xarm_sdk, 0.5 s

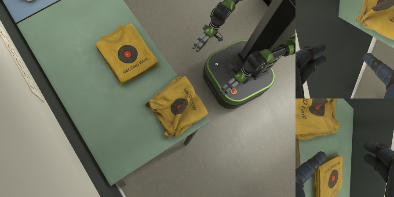R 521 -34 1081, 84 34 -42, 40 15 91, 63, tips 0 -41 145, 12 40 147, -12 40 147. L 522 256 1083, 88 19 -42, -42 -9 -91, 64, tips 0 41 145, 12 -40 146, -12 -39 146. Base. Camera 1118 554 2715, -13 -27 -96, -89 46 -1
right.set_servo_cartesian([521.1, -34.3, 1080.7, 115.1, -0.2, 111.6])
right.set_gripper_position(427)
right.move_thumb(0.0, -40.6, 145.4)
right.move_index(11.5, 39.9, 146.8)
right.move_middle(-11.5, 39.8, 146.8)
left.set_servo_cartesian([522.2, 255.5, 1083.4, -115.1, 0.2, -77.7])
left.set_gripper_position(428)
left.move_thumb(0.0, 41.0, 145.4)
left.move_index(11.5, -39.9, 146.4)
left.move_middle(-11.5, -39.4, 146.5)
base.move(0.0, 0.0, 0.0)

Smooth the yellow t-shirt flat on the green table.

right.set_servo_cartesian([520.5, -33.9, 1081.0, 115.1, -0.1, 111.7])
right.set_gripper_position(431)
right.move_thumb(0.0, -40.9, 145.4)
right.move_index(11.5, 40.3, 146.8)
right.move_middle(-11.5, 40.1, 146.8)
left.set_servo_cartesian([521.7, 255.9, 1083.5, -115.1, 0.1, -77.7])
left.set_gripper_position(432)
left.move_thumb(0.0, 41.2, 145.4)
left.move_index(11.5, -40.2, 146.5)
left.move_middle(-11.5, -39.8, 146.5)
base.move(20.5, -29.8, 5.0)
